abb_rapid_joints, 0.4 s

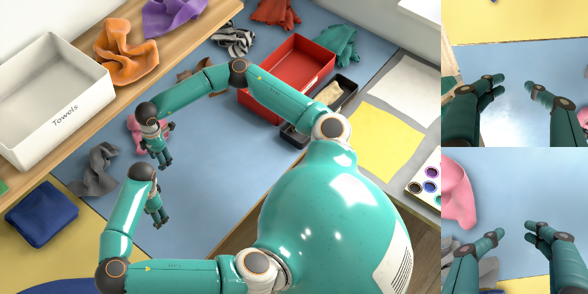R joints 121 42 -88 75 -79 81 75, 587 -55 80, -2 1 -100, -95 31 2, 33, tips 0 -25 146, 12 25 147, -12 25 147. L joints 120 66 -83 113 -81 82 55, 474 138 115, 1 -1 -100, 95 -30 1, 33, tips 0 25 146, 12 -25 147, -12 -24 147. Torso joints 365. Base. Camera -142 708 1614, 31 -48 -82, -87 -49 -4
T_ROB_R: MoveAbsJ [120.7,42.2,-87.9,74.8,-78.5,81.4,75.5], vmax, fine, tool0;
T_ROB_R: g_MoveTo 32.9;
T_ROB_R: Set_thumb [0.0,-25.4,145.8];
T_ROB_R: Set_index [11.5,24.5,147.1];
T_ROB_R: Set_middle [-11.5,24.6,146.9];
T_ROB_L: MoveAbsJ [120.2,66.2,-83.5,113.0,-80.7,82.3,54.9], vmax, fine, tool0;
T_ROB_L: g_MoveTo 32.7;
T_ROB_L: Set_thumb [0.0,25.5,145.8];
T_ROB_L: Set_index [11.5,-24.6,147.0];
T_ROB_L: Set_middle [-11.5,-24.1,147.2];
Set_torso [364.6];
Set_base [0.0,0.0,0.0];

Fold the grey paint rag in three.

T_ROB_R: MoveAbsJ [120.7,42.5,-87.8,75.3,-78.6,81.3,75.6], vmax, fine, tool0;
T_ROB_R: g_MoveTo 32.8;
T_ROB_R: Set_thumb [0.0,-24.6,145.8];
T_ROB_R: Set_index [11.5,23.8,147.0];
T_ROB_R: Set_middle [-11.5,23.9,146.8];
T_ROB_L: MoveAbsJ [120.4,65.9,-83.5,113.1,-80.6,82.5,55.2], vmax, fine, tool0;
T_ROB_L: g_MoveTo 32.8;
T_ROB_L: Set_thumb [0.0,24.7,145.8];
T_ROB_L: Set_index [11.5,-23.9,146.9];
T_ROB_L: Set_middle [-11.5,-23.3,147.1];
Set_base [27.6,49.0,5.4];
